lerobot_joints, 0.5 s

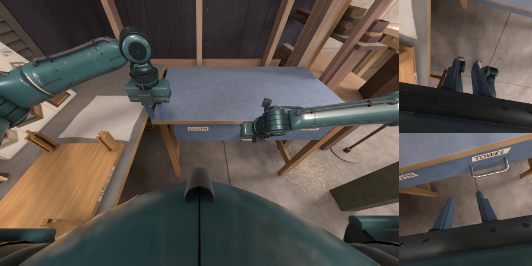R joints 101 50 -123 125 46 -63 91, 458 -202 820, 52 -1 -85, 0 -100 2, 40. L joints 87 38 -77 105 90 -102 66, 441 143 932, 0 1 -100, -1 -100 -1, 24. Torso joints 319. Base. Head 0 50. Camera 106 0 1242, 64 0 -77, 0 -100 0
{"right_j1.pos": 100.9, "right_j2.pos": 50.1, "right_j3.pos": -123.4, "right_j4.pos": 125.3, "right_j5.pos": 45.9, "right_j6.pos": -62.5, "right_j7.pos": 90.7, "right_grip.pos": 36, "left_j1.pos": 86.6, "left_j2.pos": 37.6, "left_j3.pos": -77.2, "left_j4.pos": 104.6, "left_j5.pos": 90.0, "left_j6.pos": -101.8, "left_j7.pos": 66.0, "left_grip.pos": 21, "t1.pos": 318.9, "forward.pos": 0.0, "left.pos": 0.0, "turn_left.pos": 0.0, "pan.pos": 0.0, "tilt.pos": 50.0}

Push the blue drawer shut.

{"right_j1.pos": 110.9, "right_j2.pos": 62.5, "right_j3.pos": -121.7, "right_j4.pos": 130.3, "right_j5.pos": 64.2, "right_j6.pos": -66.2, "right_j7.pos": 73.8, "right_grip.pos": 36, "left_j1.pos": 86.5, "left_j2.pos": 37.6, "left_j3.pos": -77.3, "left_j4.pos": 104.6, "left_j5.pos": 89.9, "left_j6.pos": -101.8, "left_j7.pos": 66.0, "left_grip.pos": 21, "t1.pos": 319.2, "forward.pos": 0.1, "left.pos": 0.0, "turn_left.pos": 0.0, "pan.pos": 0.0, "tilt.pos": 50.0}
